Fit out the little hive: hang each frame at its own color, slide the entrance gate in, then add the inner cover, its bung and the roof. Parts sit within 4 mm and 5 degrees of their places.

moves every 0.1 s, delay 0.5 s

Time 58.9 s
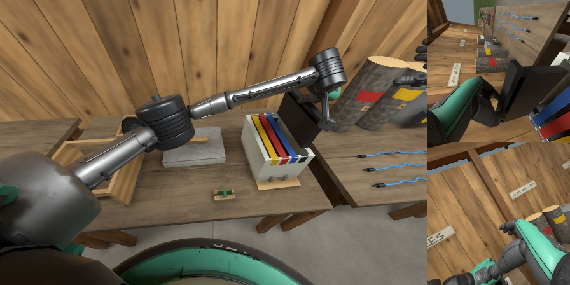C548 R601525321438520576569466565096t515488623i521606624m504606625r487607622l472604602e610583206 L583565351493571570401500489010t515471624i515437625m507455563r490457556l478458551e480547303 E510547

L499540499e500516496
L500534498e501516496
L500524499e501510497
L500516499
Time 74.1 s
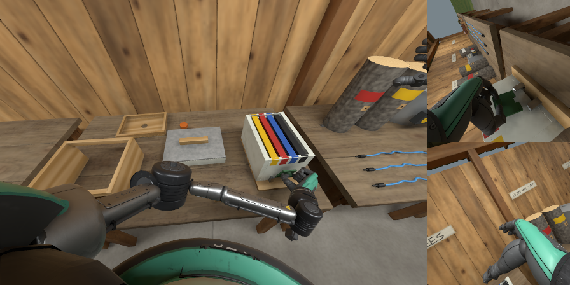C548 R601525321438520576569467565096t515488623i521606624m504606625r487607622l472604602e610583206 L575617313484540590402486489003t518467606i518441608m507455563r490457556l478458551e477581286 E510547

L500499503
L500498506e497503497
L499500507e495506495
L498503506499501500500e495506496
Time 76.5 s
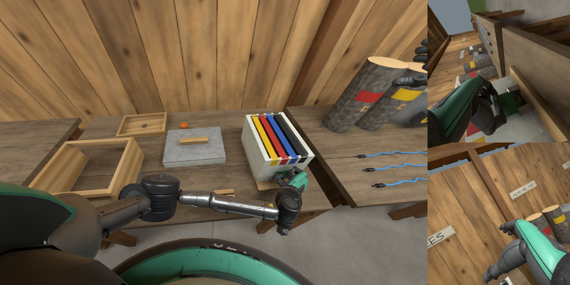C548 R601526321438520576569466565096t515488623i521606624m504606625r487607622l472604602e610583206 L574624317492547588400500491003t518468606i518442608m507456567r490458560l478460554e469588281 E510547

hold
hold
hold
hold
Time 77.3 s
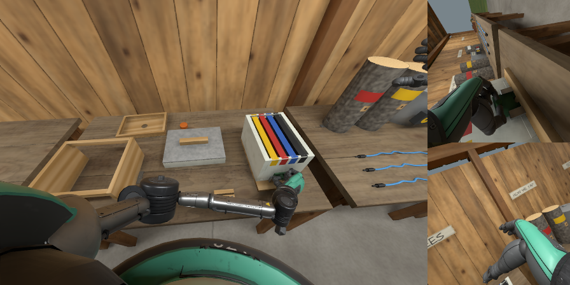C548 R601526321438520576569466565096t515488623i521606624m504606625r487607622l472604602e610583206 L573628317492551586400500491003t518468606i518442608m507456567r490458560l478460554e469589280 E510547

Lt500502500i500498500
Lt500503500i500497500
Lt499503500i499497500
Lt499505500i499493500m500500503r500500502l500500502
Lt499502500m500500505r500500503l500501504
Lt500501500m500500505r500500503
Lm500500504l501501503
Lr500500502
hold
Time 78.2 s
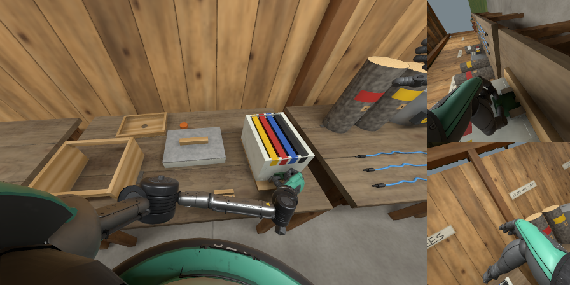C548 R601526321438520576569466565096t515488623i521606624m504606625r487607622l472604602e610583206 L573628317492551586400500491009t518471606i518438608m507456567r490458560l478460554e469589280 E510547

L500497497i500500499l500500501
L501493491r500501501
L499484485500499499500
L495474482500497499500r500501501
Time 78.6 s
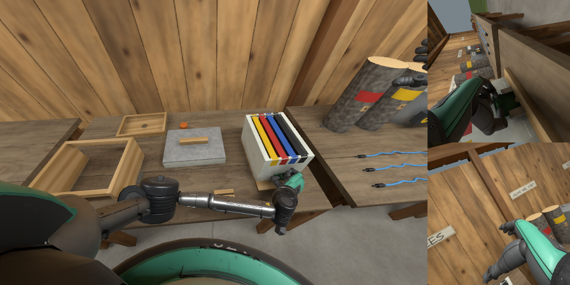C548 R601526321438520576569466565096t515488623i521606624m504606625r487607622l472604602e610583206 L573628317492551586400500491014t517473606i517433608m507457574r490458564l479461559e469589280 E510547

L484465485499495499500r500501501e492500504
L470460490499492499500
L457461498499489499500
L448467505499487498500
L442474511499486498500
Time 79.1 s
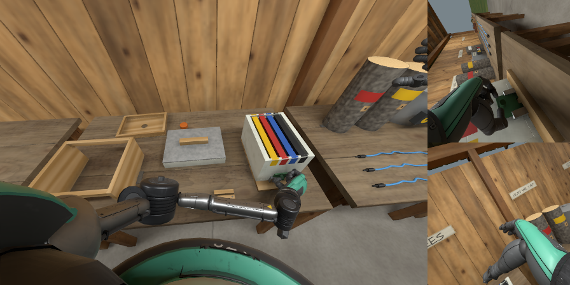C548 R601526321438520576569467565096t515488623i521606624m504606625r487607622l472604602e610583206 L573623312492551586401501490014t517473606i517433607m507457574r490459565l479461560e468590279 E510547

L439479515498485498500e463499504
L439483518498483498500e463497503
L439486520498482497500e463497500
L438488521498482497500e462496497
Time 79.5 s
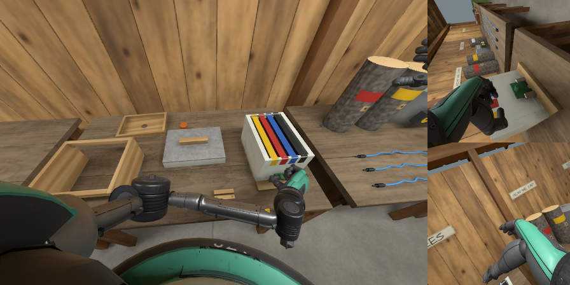C548 R601525321438520576569466565096t515488623i521606624m504606625r487607622l472604602e610583206 L558607309483553583403503478014t517473606i517433607m507457574r490460566l479461560e458590282 E510547

L438490522498482498500e462495496
L438491523499482498500e463492495
L438493524498481497500e462491493
L438494525498481497500e463488492
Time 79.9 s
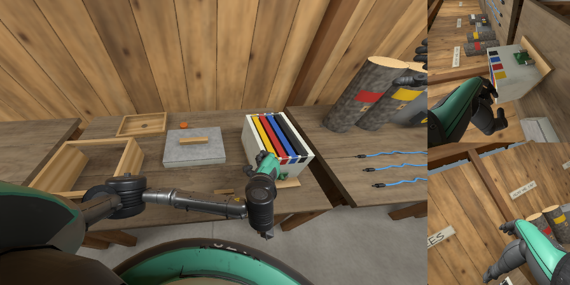C548 R601525321438520576569466565096t515488623i521606624m504606625r487607622l472604602e610583206 L532599315468557576410506457014t517473606i517433607m507457574r490460566l479461560e441590282 E510547

L438495525498482497500e463486492
L439495525498483497500e464483491
L439496525498483497500
L439495526498484497500
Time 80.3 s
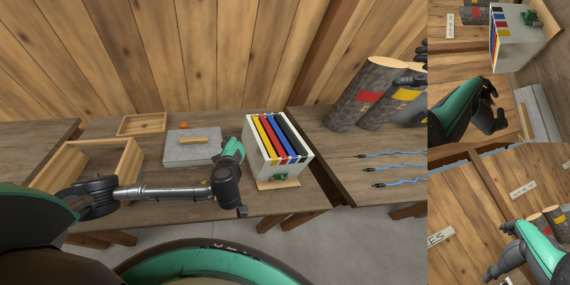C548 R601525321438520576569466565096t515488623i521606624m504606625r487607622l472604602e610583206 L505595324453561563424509435014t517473606i517433607m507457574r490460566l479461560e424586280 E510547

L439497526498485498500
L439497526499486498500
L440497527499487498500
L441497527499489498500e475472490
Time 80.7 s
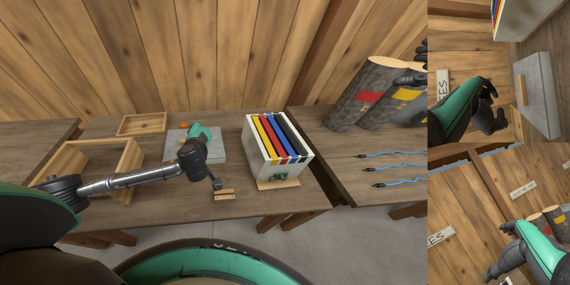C548 R601525321438520576569467565096t515488623i521606624m504606625r487607622l472604602e610583206 L478594335441566547445509417014t517473606i517433607m507457574r490460566l479461560e408579276 E510547

L443498526499491498500
L449498523500493498500
L457498519500495499500
L468499515500497500500
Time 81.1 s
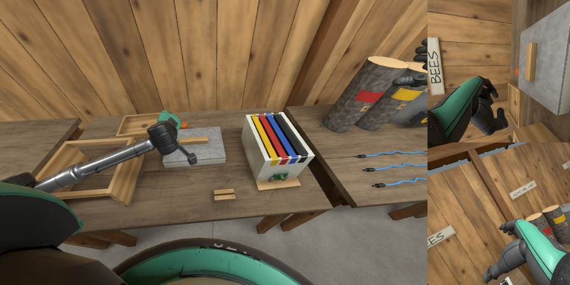C548 R601525321438520576569466565096t515488623i521606624m504606625r487607622l472604602e610583206 L451593345435570531464509407014t517473606i517433607m507457574r490460566l479461560e396569270 E510547

L478499510
L488499506500499500500
L495500502
hold
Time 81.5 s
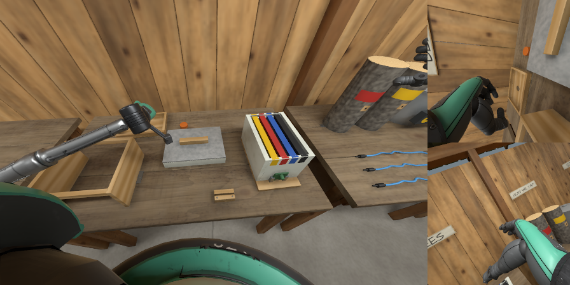C548 R601525321438520576569466565096t515488623i521606624m504606625r487607622l472604602e611583206 L430592355434572522476508403014t517473606i517433607m507457574r490460566l479461560e389560267 E510547

hold
hold
hold
B500499499
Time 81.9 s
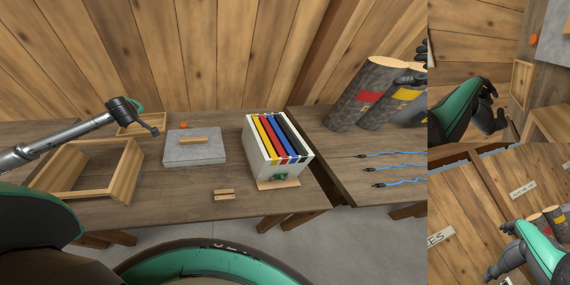C548 R601525321438520576569466565096t515488623i521606624m504606625r487607622l472604602e611583206 L419592360434572520479507402014t517473606i517433607m507457574r490460566l479461560e386556265 E510547

B503494489
B508484471
B513475455
B514470449
B513472453
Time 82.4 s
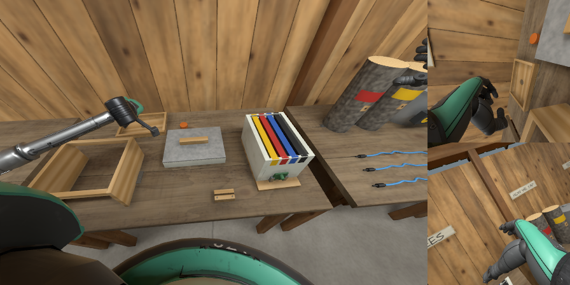C548 R601525321438520576569466565096t515488623i521606624m504606625r487607622l472604602e611583206 L419592360434572520479508402014t517473606i517433607m507457574r490460566l479461560e387556265 E510547

B510480466
B504492484
hold
hold
